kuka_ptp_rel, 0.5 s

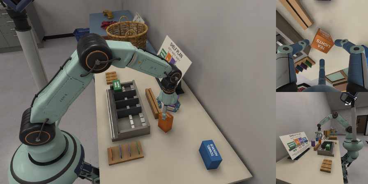R joints -18 33 85 -3 55 74, 525 173 143, 0 0 -100, 58 -81 0, 77, tips 0 -47 147, 40 24 146, -40 24 147. Torso joints 278. Base. Camera 362 -422 821, 2 75 -66, 100 -5 -3

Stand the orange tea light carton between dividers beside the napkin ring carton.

PTP_REL {A1 0.15, A2 1.99, A3 0.49, A4 -0.07, A5 -2.47, A6 0.01}
GRIP(77.5)
